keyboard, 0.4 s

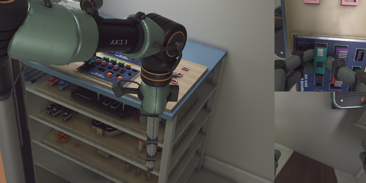R 59 515 600, 0 100 0, 0 0 100, 126, tips 0 -75 146, 12 74 147, -12 74 147. L -147 747 1347, -3 100 -6, 49 6 87, 13, tips 0 15 144, 12 -15 146, -12 -15 146. Base. Camera 1584, 4 55 83, 100 -6 0

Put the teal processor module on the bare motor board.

L> f2 s1 x13
